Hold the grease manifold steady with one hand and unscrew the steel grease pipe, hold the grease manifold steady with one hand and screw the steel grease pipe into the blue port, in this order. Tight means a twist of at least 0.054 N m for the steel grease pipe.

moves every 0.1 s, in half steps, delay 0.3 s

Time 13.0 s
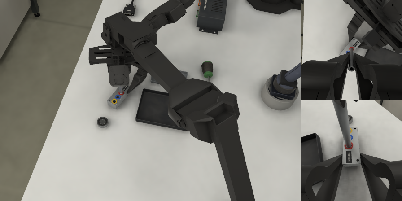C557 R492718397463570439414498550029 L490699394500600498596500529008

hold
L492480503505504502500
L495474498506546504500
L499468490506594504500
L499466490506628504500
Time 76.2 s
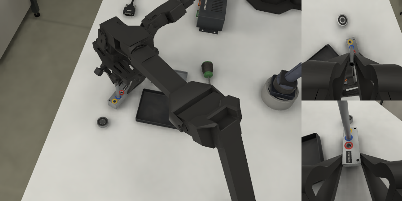C557 R492718397463570439413498550029 L488698389501600498452502588009

L497474503506558504500
L497474503506548504500
L497472503505544502500
L499472503505540502500
L499472503505540502500
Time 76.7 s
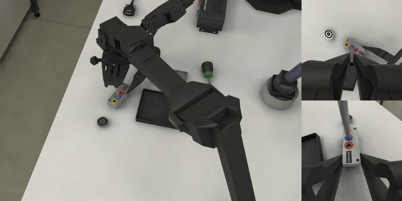C557 R492718397463570439413498550029 L487698389500600499507501600009

L497474503506538504500
L497474503506538504500
L497472503506538504500
L499472503505540502500
L499474503503540503500
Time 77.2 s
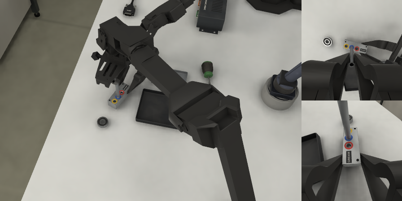C557 R492718397463570439413498550029 L487698389500600499536501593009

L499474503503540503500
L499474503503538503500
L497474503506532504500
hold
L497474503506510504500
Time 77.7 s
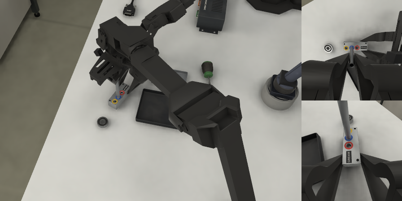C557 R492718397463570439413498550029 L487698389500600499560501580009

hold
hold
L497474503505502502515
hold
hold
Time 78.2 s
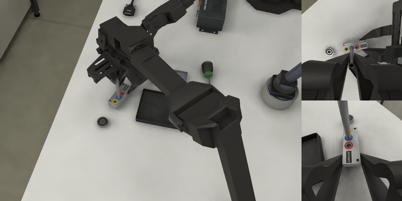C557 R492718397463570439413498550029 L487698389500600499570501572009

L497474503
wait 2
L495460504506500506500
L495434504509496507500
L501410496
L511390483508496506500
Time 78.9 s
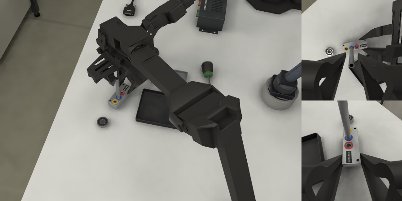C557 R492718397463570439413498550029 L488698389501600499570501571024

L523384469
L533392456
L541412449508498506500
L545432446
L541450454
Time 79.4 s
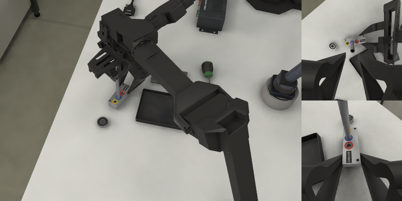C557 R492718397463570439413498550029 L490688386500600499570501572024

L532460463
L523468475
hold
hold
L504472499
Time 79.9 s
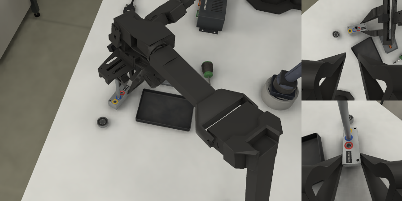C557 R492718397463570439413498550029 L497681377500600499569501572024

hold
R486456496494502506526
hold
hold
hold
hold
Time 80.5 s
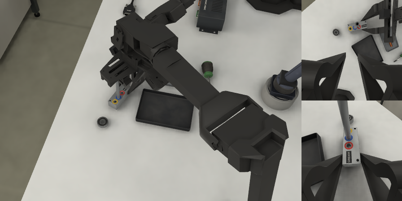C557 R492718397463570439413498550040 L498681375500600499569501572024

hold
R491448499
R499432503495502504500
R504412511
R505384521
R505368526
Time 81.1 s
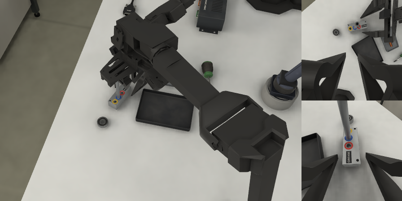C557 R493719397464571439413498550055 L498681375500600499569501572024

R505366532
R505374532
R506384528
R504396522
R502408518
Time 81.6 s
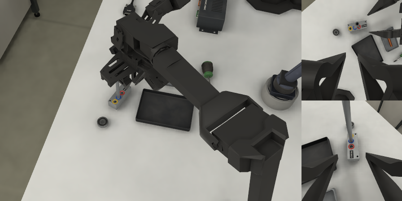C557 R496706402464571439413499550055 L498681375500600499569501572024

R500420513
R497432510
hold
hold
hold
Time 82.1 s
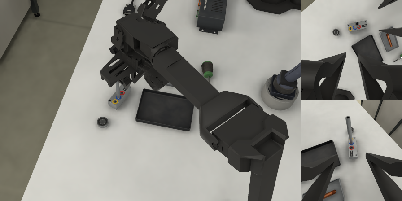C557 R497699405464571439413499550055 L498681375500600499569501572024

hold
hold
hold
hold
hold
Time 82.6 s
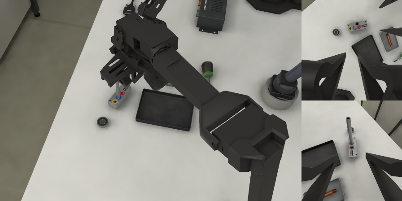C557 R497698405464571439413499550055 L498681375500600499569501572024

hold
hold
hold
hold
hold
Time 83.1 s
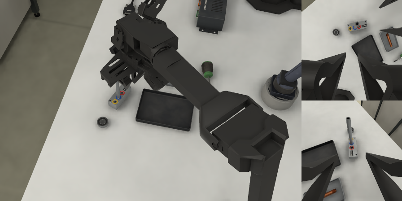C557 R497698405464571439413499550055 L498681375500600499569501572024

done
